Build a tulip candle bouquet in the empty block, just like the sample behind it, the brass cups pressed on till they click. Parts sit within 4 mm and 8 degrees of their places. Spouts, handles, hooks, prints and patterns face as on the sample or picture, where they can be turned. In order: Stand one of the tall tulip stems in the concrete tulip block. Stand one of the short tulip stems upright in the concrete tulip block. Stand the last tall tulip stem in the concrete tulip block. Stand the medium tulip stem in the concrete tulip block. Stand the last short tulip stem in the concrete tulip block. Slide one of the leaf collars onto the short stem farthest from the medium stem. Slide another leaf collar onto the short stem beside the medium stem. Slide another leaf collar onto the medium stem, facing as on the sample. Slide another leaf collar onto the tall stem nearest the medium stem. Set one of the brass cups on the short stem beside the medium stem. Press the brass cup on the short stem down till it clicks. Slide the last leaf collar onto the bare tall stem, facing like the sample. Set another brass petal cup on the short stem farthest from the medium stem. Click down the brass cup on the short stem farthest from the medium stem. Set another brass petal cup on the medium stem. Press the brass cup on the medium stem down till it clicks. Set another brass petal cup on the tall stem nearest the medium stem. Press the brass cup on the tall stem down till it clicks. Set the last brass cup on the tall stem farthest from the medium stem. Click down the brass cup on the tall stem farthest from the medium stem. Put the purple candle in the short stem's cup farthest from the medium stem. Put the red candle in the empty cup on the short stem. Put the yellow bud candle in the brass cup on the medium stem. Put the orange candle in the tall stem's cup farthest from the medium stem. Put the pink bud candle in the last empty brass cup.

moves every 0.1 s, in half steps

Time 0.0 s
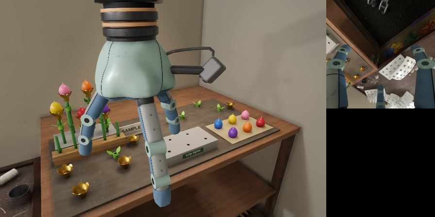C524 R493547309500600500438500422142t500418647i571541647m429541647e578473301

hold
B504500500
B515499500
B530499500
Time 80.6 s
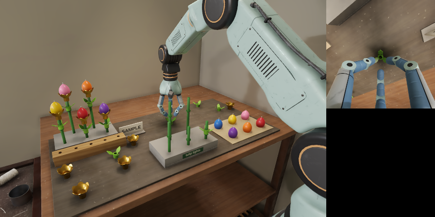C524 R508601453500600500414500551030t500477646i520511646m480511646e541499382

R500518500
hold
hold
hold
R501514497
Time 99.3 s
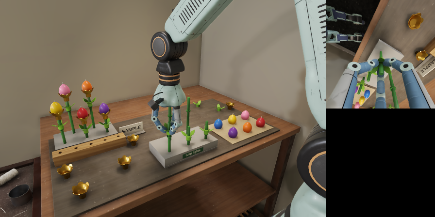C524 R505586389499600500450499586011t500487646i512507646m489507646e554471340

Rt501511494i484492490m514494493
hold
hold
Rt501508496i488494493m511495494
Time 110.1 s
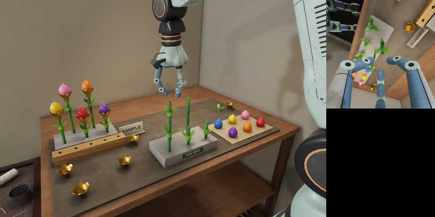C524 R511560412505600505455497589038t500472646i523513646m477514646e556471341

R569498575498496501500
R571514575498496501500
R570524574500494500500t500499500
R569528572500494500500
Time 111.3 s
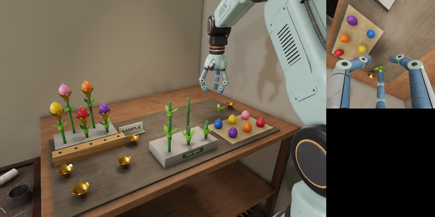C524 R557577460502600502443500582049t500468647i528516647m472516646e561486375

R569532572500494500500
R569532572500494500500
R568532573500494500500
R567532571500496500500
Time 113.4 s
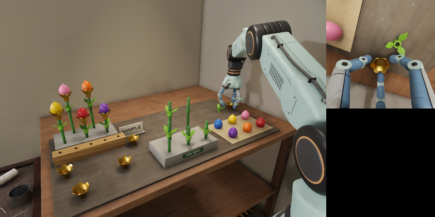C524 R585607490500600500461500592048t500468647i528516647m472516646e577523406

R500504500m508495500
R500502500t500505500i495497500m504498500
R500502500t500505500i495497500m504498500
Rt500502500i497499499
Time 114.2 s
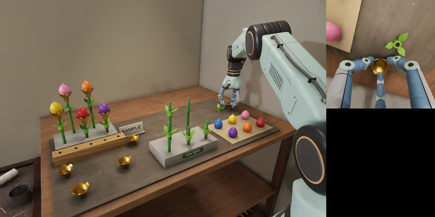C524 R585607490500600500461500592032t500475646i520512646m480512646e577523406

R495456491m509495496
R481442472t500507498
R465436451500498500500
R454440434
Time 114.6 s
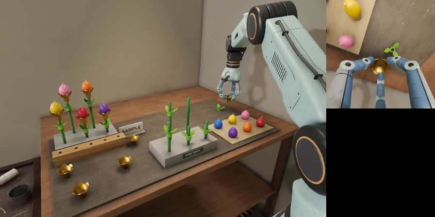C524 R580594482500600501460499592032t500475646i520512646m480512646e574511400

R449448425500496500500
R445454421
R444456419497496499500
R444458419497494499500
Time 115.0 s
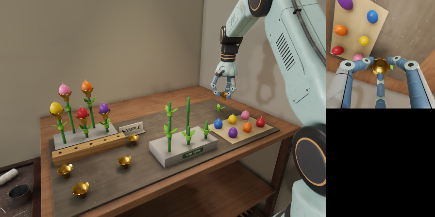C524 R568584465501600501458499591032t500475646i520512646m480512646e567493385

R444458419498494501500
R444458419498496501500
R442458420498496501500
R443458422498494501500
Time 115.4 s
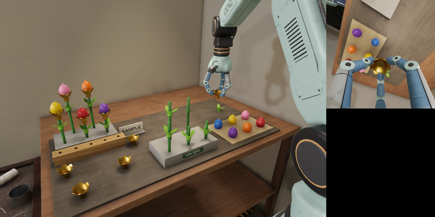C524 R555575447501600501454499589032t500475646i520512646m480512646e562481368

R444458419498494501500i492494497
R444460419498494501500
R444460419498496501500
R442462420498496501500
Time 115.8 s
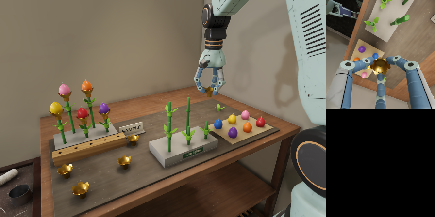C524 R543567429500600501451499587032t500475646i521511646m480512645e560473351

R441466418498494501500
R440472416
R440478416498496501500
R440494416498496501500
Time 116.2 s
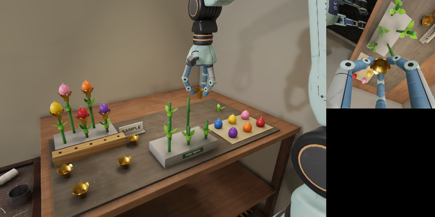C524 R531562413500600501448499585032t500475646i521511646m480512645e562469337

R441512418498496501500
R457536439
R474556464
R487554484
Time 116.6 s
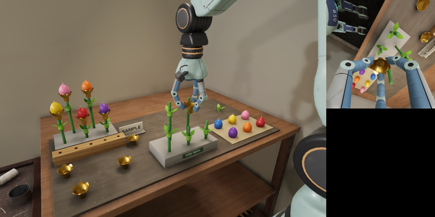C524 R522570399500600501447499584032t500475646i521511646m480512645e563468332

R495538496
R497520499m507494497
hold
R500500500
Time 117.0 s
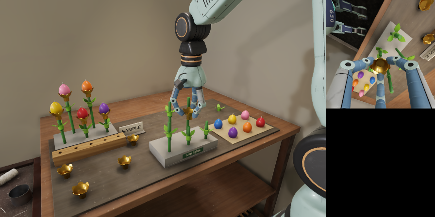C524 R521574398500600501447499585032t500475646i521511646m480511645e561468334

hold
R500502500t500505498i495497498m505497498
R500514500
R499526503
R499528503
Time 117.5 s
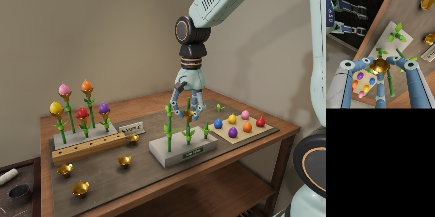C524 R521576398500600501447499585032t500475646i521511646m480512646e560469336

R500528500
R500522500
R500516500
R500508500
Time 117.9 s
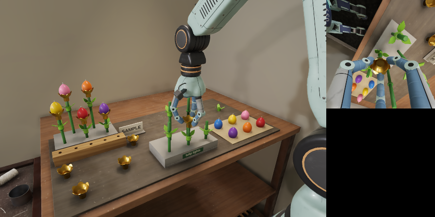C524 R521582399500600501447499585032t500475646i521511646m480512646e559469338

hold
Rt500504499i495497499m503497499
Ri495498499m504498499
R500500500t500502500
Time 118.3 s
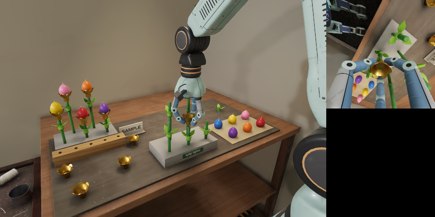C524 R521582399500600501447499585021t500480644i515508644m484508644e559470338

R500502500503500494500t500502500i496498499
R501506502508500489500t500503500m503499500
R501508502509500491500t500501501i499499500m501500501
R501506502508500494500i500500501m500500501
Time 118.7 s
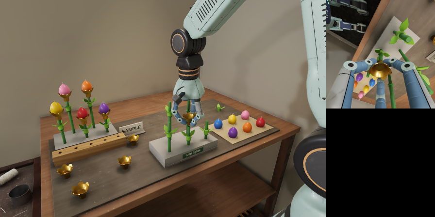C524 R521583399505600505447499585016t500482645i513507644m487508644e558470338

Rm499500501
hold
hold
Ri501500501m499501501
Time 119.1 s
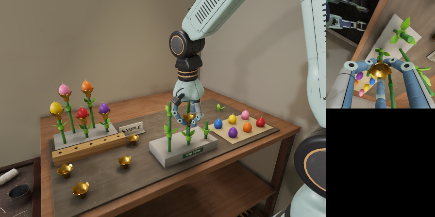C524 R521584399507600507447498584017t500482645i513508645m486508645e558470338

hold
R502502499t500497501i504503501m496502501
Ri504503500
Rm497502500
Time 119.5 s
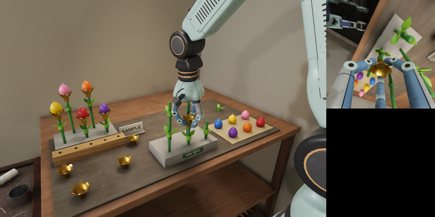C524 R522584399507600507447498584023t500480646i516509646m483509646e558470338

hold
hold
R499498498
R498498496
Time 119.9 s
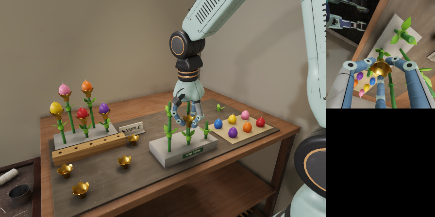C524 R522584399507600507447498584026t500479646i518511646m482511646e558470338

hold
R500500500499500498500
R500502500
R498504501
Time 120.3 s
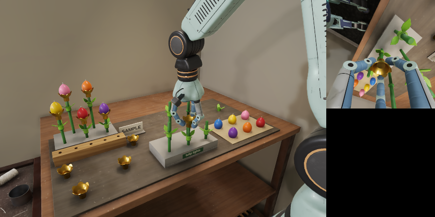C524 R521584399507600506446499584026t500479646i518511646m482511646e558470338

R500504500
R500504500
hold
Rt500498500i502501501m498501501
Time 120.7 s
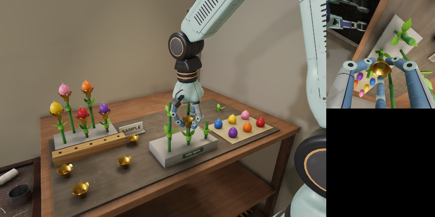C524 R521585399507600506446499584026t500479646i518511646m482511646e557470339

hold
hold
Rt500498500i502501500m498501500
hold
Rt500497500i503502500m497502500
hold
Ri502501500
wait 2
Rt500494500i505503500m495503500
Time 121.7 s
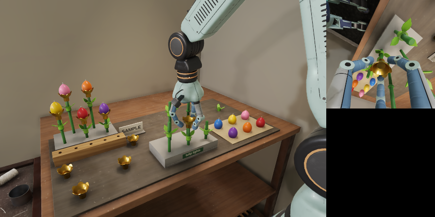C524 R521585399507600506446498584037t500474646i523513647m477513647e557470339

Rt500491500i507504500m493504500
hold
Rt500496500i504502500
hold
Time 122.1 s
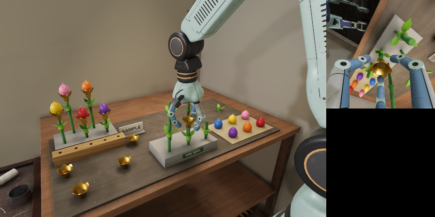C524 R521585399507600506446498584053t500465646i530517647m471517647e557470339

hold
hold
R499494498499500503500
R499484498497500504500
R501474497496500505500
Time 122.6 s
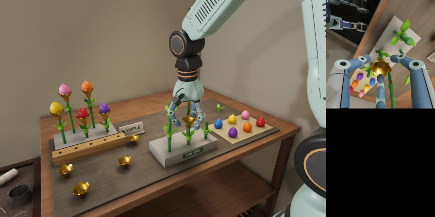C524 R521583398506600506447498584053t500465646i530517647m470517647e558470338

R500468500495500507500
R501466502493500508500
R501468502492500506500
R501480502
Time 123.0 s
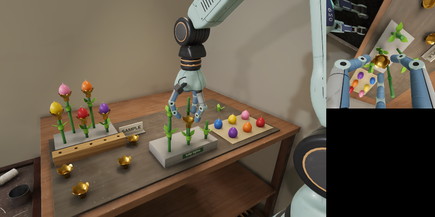C524 R521576398501600501447500585053t500465646i530517647m470517647e561469335

hold
hold
hold
R501500497508500507500t500512500i490494500m510494500
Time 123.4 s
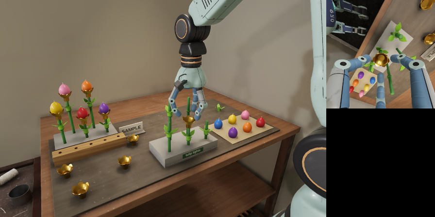C524 R521575399500600501447499585053t500465647i530517647m470517647e561469335

R500498496515500510500
R500498496513500507500t500512500i489494500m511494500
R499502498t500512500i489494500m511494500
Rt500512500i489494500m511494500
